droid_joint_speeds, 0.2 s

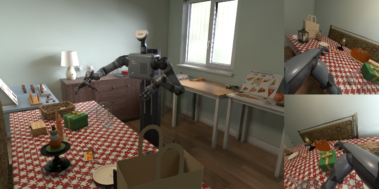R joints -5 64 -9 123 46 -33 83, 576 -264 242, 32 74 -59, 91 -41 -1, 96, tips 17 -36 107, 32 130 106, 6 131 107, -20 130 104. L joints -17 30 1 142 31 -59 68, 492 231 255, 37 -69 -62, -88 -47 0, 96, tips 17 37 107, 32 -130 106, 6 -131 107, -20 -130 104. Torso joints 666. Base. Camera 1892 1047 715, -83 -48 -27, -50 87 1

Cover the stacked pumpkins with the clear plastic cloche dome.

[0.46, 0.47, -0.66, -0.37, 1.29, 0.68, -1.11, 0.00, 0.000, 0.000, 0.000, 0.000, 0.000, 0.000, 0.000, 0.000, 0.000, 0.000, 0.000, 0.000, 0.00, -0.42, -0.82, -0.12, -1.04, 0.17, 0.24, 0.00, 0.000, 0.000, 0.000, 0.000, 0.000, 0.000, 0.000, 0.000, 0.000, 0.000, 0.000, 0.000, -0.002, 0.000, 0.000, 0.00]
